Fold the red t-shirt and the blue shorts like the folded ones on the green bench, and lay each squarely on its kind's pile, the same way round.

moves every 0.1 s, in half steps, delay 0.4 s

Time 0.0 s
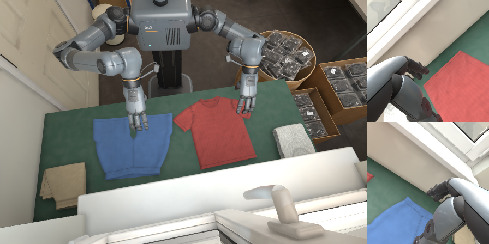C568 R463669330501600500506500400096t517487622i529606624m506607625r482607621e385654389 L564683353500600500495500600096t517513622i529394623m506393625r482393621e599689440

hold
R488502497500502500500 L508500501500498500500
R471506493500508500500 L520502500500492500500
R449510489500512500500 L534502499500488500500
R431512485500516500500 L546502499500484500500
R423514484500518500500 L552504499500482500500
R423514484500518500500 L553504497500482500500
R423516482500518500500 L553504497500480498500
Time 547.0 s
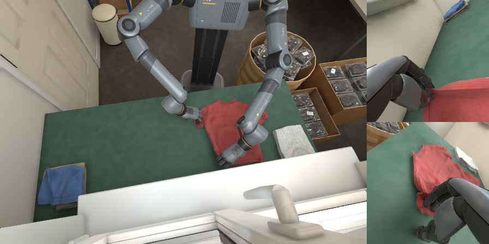C568 R516738355501600500600499498040t517518623i526575624m506575624r485575621e445646413 L550731296478596482575528560000t518455621i525442624m506444624r487448621e613674397

Rt500511500i499489500m500489500r501489500
Rt500509500i499492500m500492500r501492500
Rt501508499i500494499m500499500
Rt500499500i500498499m500499500r500498500
Rt500502500m500496500r500497500
Ri500499500
Rt500501500m500499500 L498500500
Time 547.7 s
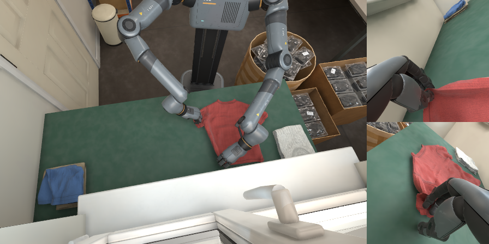C568 R516738355501600500600499498024t517528623i526571625m506567624r486566621e446646413 L550731296478596482575528560000t518455621i525442624m506444624r487448621e613674397

Rt501514496i499490498m500497499r500498500 L500500500
Rt500500501i500498500m500499500r500499500
Rt500502500i500497500m500499500
Rt501511496i499490498m500495499r500499500
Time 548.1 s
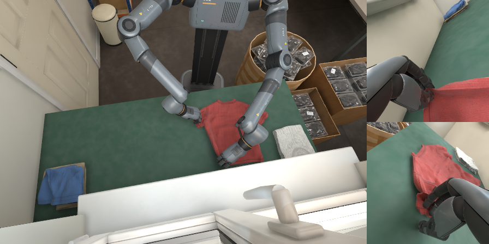C568 R516738355501600500600499498022t517529623i526572625m506564624r486564621e446646413 L550731296478596482575528560000t518455621i525442624m506444624r487448621e613674397

Rt500497500i500496500m500501500r500501500
Rt500498501i500498500m500501500r500499500
Rt500506498i500494498m500498499r500498500
Rt499495501i500499500m500501500r500501500
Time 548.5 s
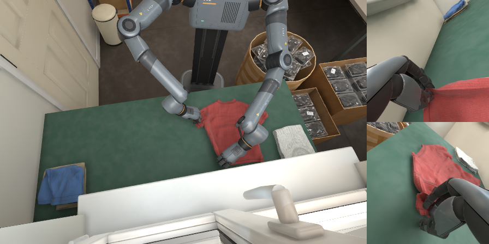C568 R516738355501600500600499498013t517536622i526570625m506562624r486562621e445646413 L550731296478596482575528560000t518455621i525442624m506444624r487448621e613674397

R498508500t500496501i500501500r500501500
Rt500501500i500497500m500500501r500499500
Rt502513496i499493498m500497499
Rt502516495i499491498m500496499
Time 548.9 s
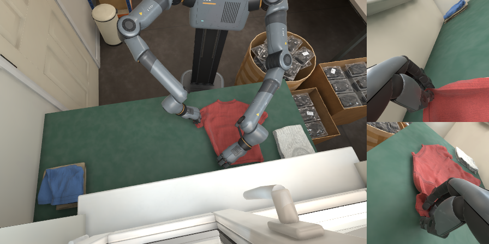C568 R516738355501600500600499498008t517539621i525566624m506560623r486561621e446646413 L550731296478596482575528560000t518455621i525442624m506444624r487448621e613674397

Rt499491502i500497501m500503501r500502500
hold
Rm500504501
hold
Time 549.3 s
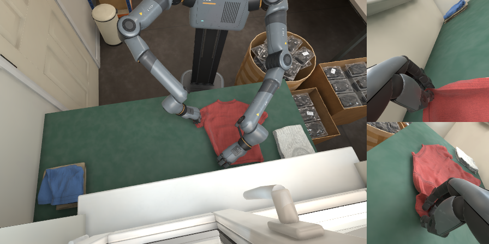C568 R516739355501600500600499498000t518545619i525564623m506559623r486561621e446646413 L550731296478596482575528560000t518455621i525442624m506444624r487448621e613674397

hold
Rt500503500i500496500m500498500r500497500
R498508500t500505500i499494500m500496500r500494500
R500508500
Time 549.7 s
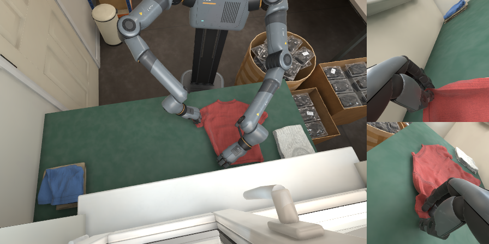C568 R516738355501600500600499498016t516531623i525564625m506563624r486563621e446646413 L550731296479596482575528560000t518455621i525442624m506444624r487448621e613674397

R500508500t500504500i500500499m500496500r501494500
Rt500503500m500496500r501494500
R496506500t500503500m500496500r501494500
Rt500504500m500496500r501494499
Ri500501500m500496500r500495499
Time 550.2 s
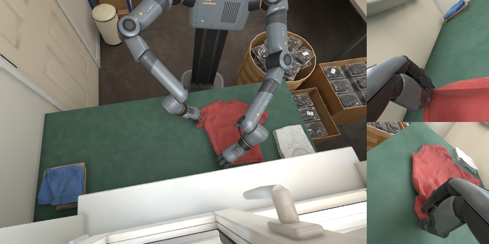C568 R517738355501600500600499498008t517535623i525560625m506559624r486558621e446646413 L550731296478596482575528560000t518455621i525442624m506444624r487448621e613674397

Rt500504500m500496500
Rt500504500i500501500m500496500r500498500
Rt500504500i500502500m500495500
Rt500504500i500502501
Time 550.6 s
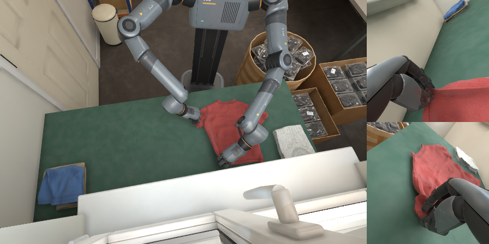C568 R516738355500600500600500498003t517539623i525562624m506554624r487550621e446646413 L550731296478596482575528560000t518455621i525442624m506444624r487448621e613674397

R496498500m500499500r500504500
R494490499t502514494i499494498m500495497
R494480499t504528487i499484495m500490495r500502500
R498472502t505535480i498480492m500487493 L500500500
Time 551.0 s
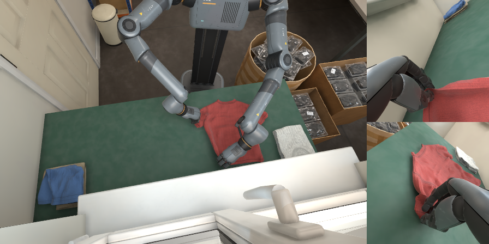C568 R516738355500600500600500498000t517542624i525563624m506551625r487548621e446645413 L550731296478596482575528560000t518455621i525442624m506444624r487448621e613674397

R500468502t504529483
R502470502500498500500
R502476502
R502484502t504526484m500491494r500501500
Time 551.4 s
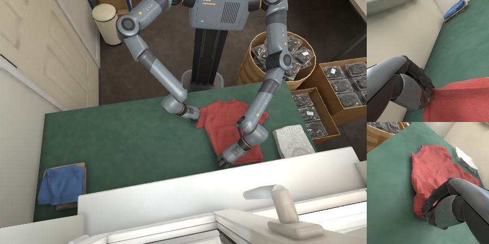C568 R515735355500600500600500498000t518550621i525559623m506549625r487551621e444643414 L550731295479596482575528560000t518455621i525442624m506444624r487448621e613674397

R502492502
Rt504523485i499485494m500492494
R500500500t502516490i499490496m500494496
Rt501508495i500495499m500496498
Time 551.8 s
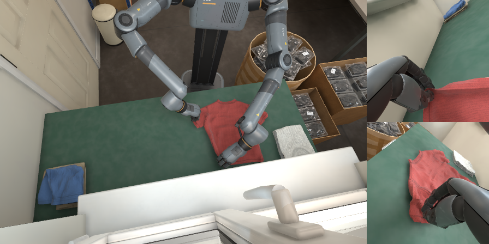C568 R515729355500600500600500499000t518551621i525559623m506549625r487550621e443641415 L550731295479596482575528560000t518455621i525442624m506444624r487448621e613674397

Rt500504497i500498499m500498499
R502502500t499496500i500502501m500504501r500506501
R506504499t498480502i501510501m500517503r499515501
R508506499t498472503i501514502m500521502r498519501
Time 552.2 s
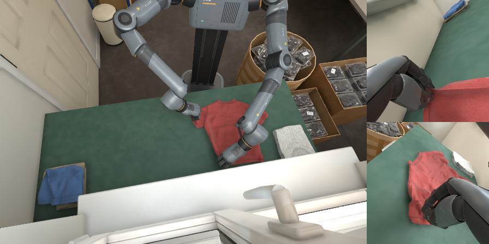C568 R516729355500600500600500499000t518551620i525559623m506550624r487551621e443641415 L550731295479596482575528560000t518455621i525442624m506444624r487448621e613674397

R508508499t498472502i501512501m500516501r499512499
R506510499m500510499r499509499
R506510499t500493500i500502500
R506510501
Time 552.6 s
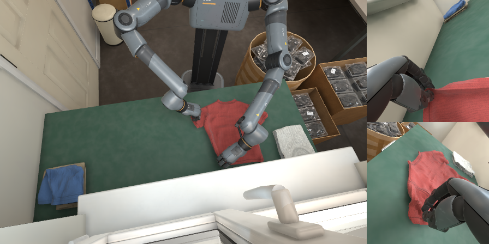C568 R516729355500600500600500499005t517541621i525566625m506559626r486561622e444641414 L550731295479596482575528560000t518455621i525442624m506444624r487448621e613674397

R506512501t501500501i500499500e507500495
R504512498
R502512498
R502510500t500501500i500499499m500500499
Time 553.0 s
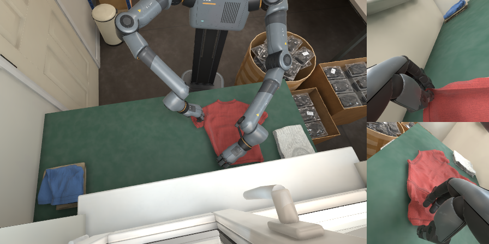C568 R518732355500600500600500499038t516519623i526575625m506573625r485573621e445643413 L550731295479596482575528560000t518455621i525442624m506444624r487448621e613674397

R502506500t500501500
R500504500
hold
hold
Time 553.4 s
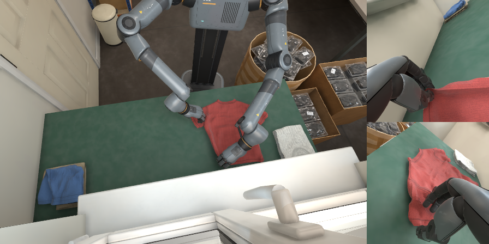C568 R519734355500600500600500499038t517519624i526574625m506573625r485573621e446643412 L550731295479596482575528560000t518455621i525442624m506444624r487448621e613674397

hold
R500504502
R500512502
R500518500
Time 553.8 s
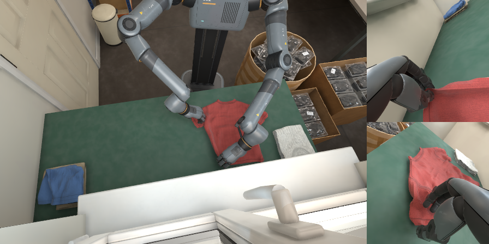C568 R519735354500600500600500499037t517520623i526573624m506573624r485573621e446644412 L550731295479596482575528560000t518455621i525442624m506444624r487448621e613674397

R500516500
R500512500
R500510500
R500510500502500502500
Ri500501501
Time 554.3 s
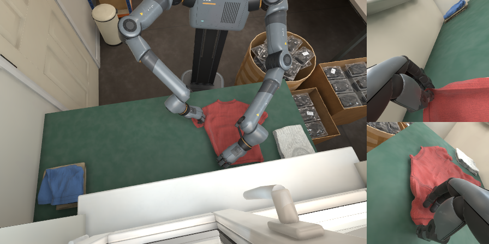C568 R519738355500600500600500499037t517520623i526573624m506573624r485573621e447646412 L550731295479596482575528560000t518455621i525442624m506444624r487448621e613674397

R498508500m500501501
Ri500502501
Rm500501502
hold
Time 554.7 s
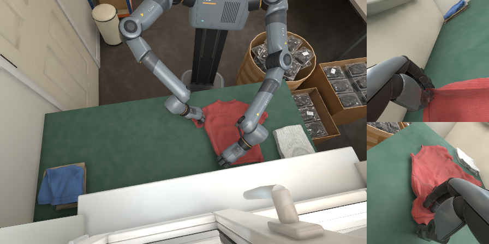C568 R519738355500600500600500499036t517520623i526572624m506572624r485573621e447646412 L550731296479596482575528560000t518455621i525442624m506444624r487448621e613674397

Rm500502501
Ri500503501m500502501
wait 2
Rm500502501
Rt500506500i499494500m500495500r500495500
R500508500t500511500m500490500r501489500
Ri499493499m500495500
Rt500504500i499493499m500494500r500495500
Ri500496500m500498500r500497500
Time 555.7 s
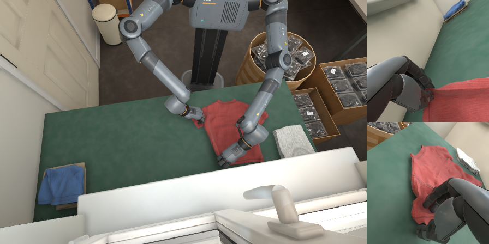C568 R519738355500600500600500499036t517520624i526572625m506572625r485573621e447646412 L550731296479596482575528560000t518455621i525442624m506444624r487448621e613674397

Rt501511497i499491498m500495499r500497500
R492508501500502502500t503525491i499484495m500491497r500496500 L496502500
Rt504531487i498480493m500489496
Rt502519491i499487495r500497500 L498500500
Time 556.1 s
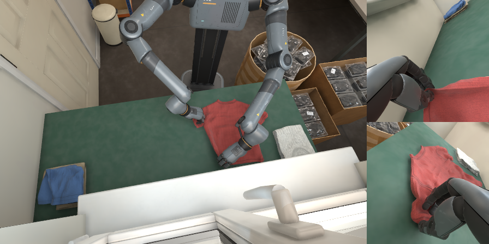C568 R520738355500600500600500499020t517530624i525566625m506566625r486563621e448646411 L550731296478596482575528560000t518455621i525442624m506444624r487448621e613674397

Rt502511496i499491497m500495499r500497500
R498506500t502505498i499493498m500497500r500497500 L502500500
R498508500t501501500i500495499m500498500r500497500
Rt501499501i500497499m500499500r500497500
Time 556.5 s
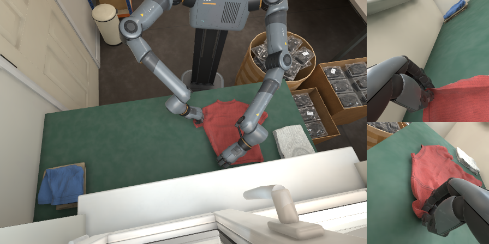C568 R519739355500600500600500499000t517544619i525558623m506560623r486560621e447646412 L549731296478596482575528560000t518455621i525442624m506444624r487448621e613674397

Rt501497502i500498500
Rt500496502i500499501m500500501
Rt500496502i500500501
Rt500497501r500498500
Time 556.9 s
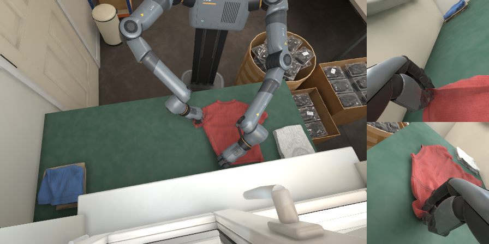C568 R519739355500600500600500498000t517542621i524558623m506558623r487556621e447646412 L550731296478596482575528560000t518455621i525442624m506444624r487448621e613674397

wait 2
Rt501507498i500496499m500498500
R496508500t502519493i499490496m500494498
Rt504529485i499483492m500491496
R494506499t504529485i499482492m500491496r500499500
Rt505528485m500491496
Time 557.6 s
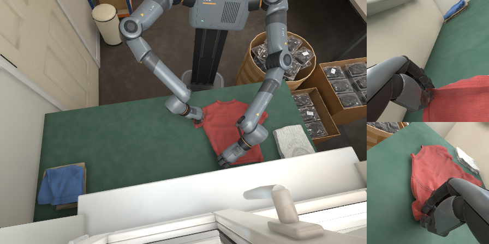C568 R519738355500600500600500498002t517538622i524557624m506558624r487554621e447646412 L550731296478596482575528560000t518455621i525442624m506444624r487448621e613674397

Ri498482492
R496508500t505528485i498481492m500490496r500498500
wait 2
Ri498480491m500489495
Rt506529484
hold
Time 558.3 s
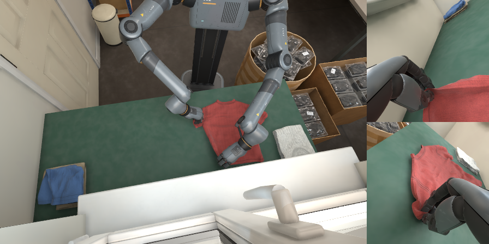C568 R520738355500600500600500499000t516543621i524556624m506556624r487552622e447646412 L550731296478596482575528560000t518455621i525442624m506444624r487448621e613674397

Rr500499499
R494502501
R494492501 L498500498
R498480502500498500500 L498500496
R502468502 L498498498
R504462502500498500500
R508460503 L500496502500502500500
R514462503 L502498500
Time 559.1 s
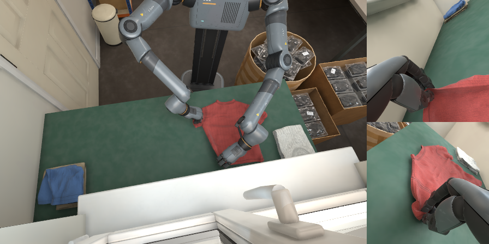C568 R519737355500600500600500499000t516543621i524556624m506556624r487551621e446645412 L549731295479596482575528560000t518455621i525442624m506444624r487448621e612674397

R520464504e502474496 L502498498
R526468505 L500498500500502502500
R530470503 L500496500
R532474501500500502500 L502496500500502502500
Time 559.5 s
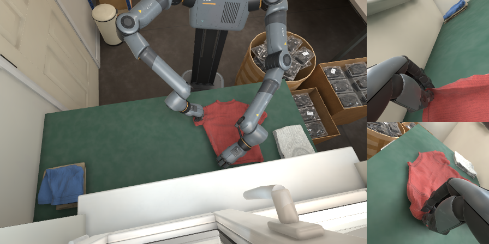C568 R520729355500600500600500500000t516543621i524556624m506556624r487551621e445641413 L549731295478596482575528560000t518455621i525442624m506444624r487448621e612674397

R532478501 L502498500500502502500
R532480501500498502500 L502500500498502502500
R536480500500498504500 L500498502498502504500
R538482500 L502498502
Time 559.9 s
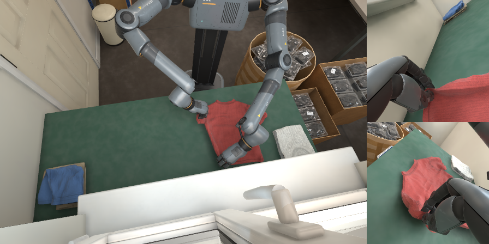C568 R526722356500600500600500500000t516543621i524556624m506556624r487551621e447637411 L550730295477596482576529559000t518455621i525441624m506444624r487448621e612674397

R540486500500500504500e528484483 L504498500500502502500
R540490500500498504500e530484483 L502500500500504504500
R538492500500498504500
R538496500500500504500 L502502502498502504500
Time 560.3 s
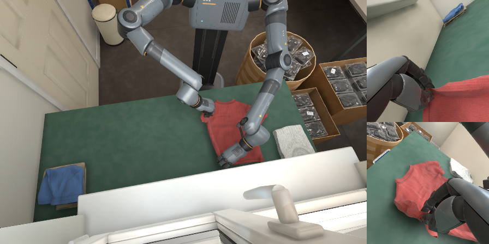C568 R534718356497600500600503501000t516543621i524556624m506556624r487551621e451634408 L550730295475595482576531557000t518455621i525441624m506444624r487448621e613674397

R538502500499500506500 L504500502498502504500
R538504500499500506500 L506500501498502504500
R540508500499500506500 L504502498497502506500
R538512500499500506500 L504504500499502506500
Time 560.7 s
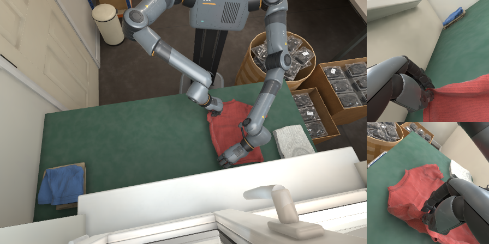C568 R542716356494600500600506502000t516543621i524556624m506556624r487551621e458632404 L550730295473594482576533556000t518455621i525441624m506444624r487448621e612674397

R536516500499500506500e542500484 L504502500500504504500
R532514499499500506500e537500488 L504502500
R526512499e527502493 L502502500500502504500
R514508499498500502500 L504502500
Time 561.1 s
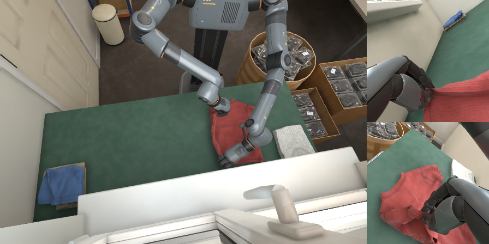C568 R551717356489599500599511502000t516543621i524556624m506556624r487551621e466633401 L551730295469593480576537554000t518455621i525441624m506444624r487448621e612675398

hold
hold
R500500502
hold
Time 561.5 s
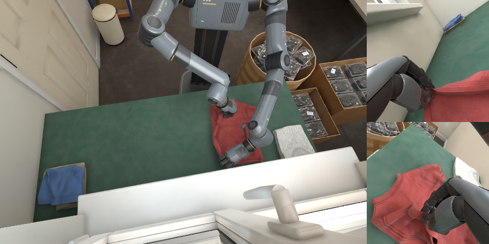C568 R557720356486599500599514502000t516543621i524556624m506556624r487551621e473633398 L552731295466592481576539553000t518455621i525441624m506444624r487448621e612675398

hold
R508504501502500502500 L502500500498500502500
R516506500502500504500 L504502502
R522510500500500504500 L508504503498502504500
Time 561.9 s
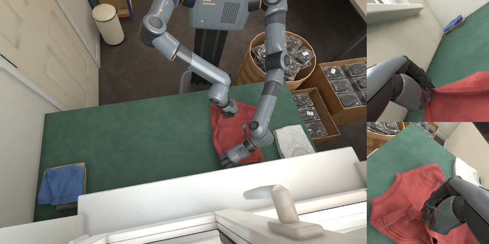C568 R557720356486599499599514502000t516543621i524556624m506556624r487551621e473633398 L552731295466592481576539552000t518455621i525441624m506444624r487448621e612675398

R526512501499500506500 L510506503497504506500
R526516499499502508500 L510508503497504506500
R524518500499502506500 L508508503497502506500
R522520502499500506500 L510508501497502508500
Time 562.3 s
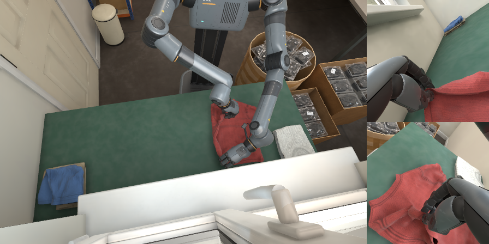C568 R560722356484599500599516502000t516543621i524556624m506556624r487551621e476634398 L553731295464591479575541551000t518455621i525441624m506444624r487448621e612676398

R520520500499500508500 L510508501497504508500
R518522500499500508500 L510508501497504506500t504473485
R518524500499500506500 L510510503497504506500
R512520501499500506500 L508506503497502506500
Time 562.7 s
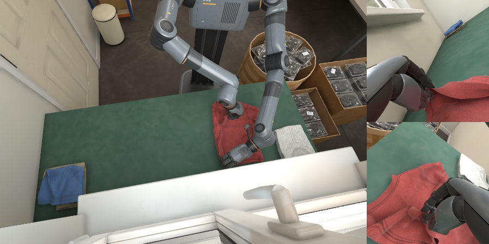C568 R565726356478598500598522501000t516543621i524556624m506556624r487551621e484636396 L555733296459589478574546549000t518455621i525441624m506444624r487448621e611677398

R508514501e522502500 L504504500498502504500e498498500
Le491486493
hold
R498500500
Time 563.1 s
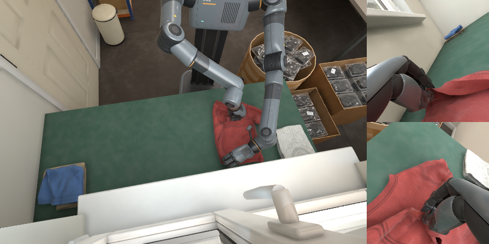C568 R569731356473596500596527501000t516543621i524556624m506556624r487551621e491639396 L557735296455586477573551546000t518455621i525441624m506444624r487448621e609676397

hold
hold
hold
R500500500500500502500 L502500502
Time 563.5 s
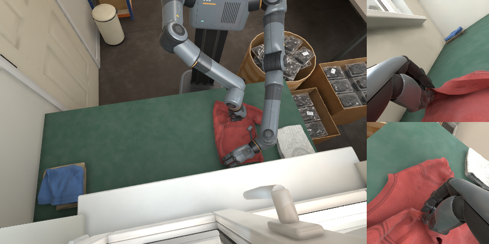C568 R569731356473596500596527501000t516543621i524556624m506556624r487551621e492638396 L557735296454586477573551545000t518455621i525441624m506444624r487448621e608674396

R500500500 L504500502t502484492i499514495m500504498r500495501
L508500501502500496500t500504500i500500499m500494500r499492500
L506500501503500492500t499519503i501490500m500487501r498482501
L506498501501500490500t499522503i501488500m500486501r499486500
L506500503501500488500t499519503i501489501
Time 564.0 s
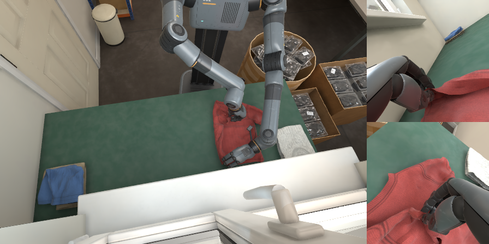C568 R569732356472596500596528501000t516543621i524556624m506556624r487551621e493638396 L557735296454586477573551545000t518455621i525441624m506444624r487448621e608674397

L508496501501500486500t500508500i500496500m500497500
L508496503503500486500t500502500i500499500
L510496501503500486500t500499500
L512498503501500488500
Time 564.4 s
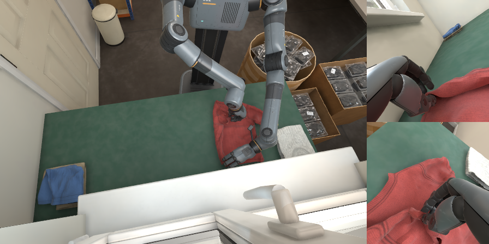C568 R569732356472596500596528501000t516543621i524556624m506556624r487551621e493638396 L559735296459589479576546546025t517473623i525432624m506431625r486432622e611675398

L512496503501500488500
L514494503503500486500
L514490501503498488500
L514488501503496490500
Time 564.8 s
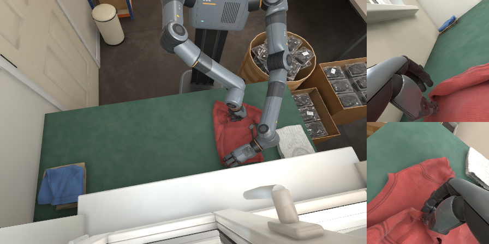C568 R569732356472596500596528501000t516543621i524556624m506556624r487551621e493638396 L561735297469593480580537547031t517477624i526430624m506430625r485430621e615675398

L512482503503494492500
L512474501503492492500
L508468501503490494500
L502462502502488498500
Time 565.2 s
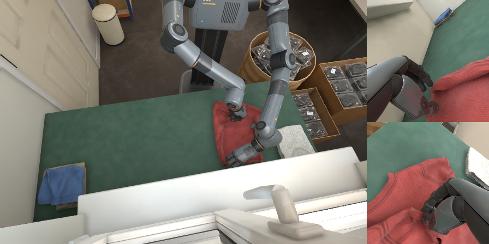C568 R569732356472596500596528501000t516543621i524556624m506556624r487551621e493638396 L564733297477596482583529548030t517476624i526430624m506430625r485430621e619674399

L498464502502486498500e528486503
L498468500502488498500
L498480498502492500500
hold
